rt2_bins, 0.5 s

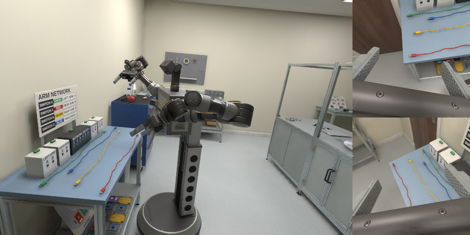R 408 -26 1329, 50 70 -51, 81 -58 1, 110. L 349 483 1161, 76 -22 -61, -50 -80 -33, 105. Base. Camera 441 1295 1476, -30 -92 -27, -95 29 9

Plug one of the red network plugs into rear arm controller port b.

0 126 112 92 93 156 40 37 176 111 45 117 156 139 38 128 128 128
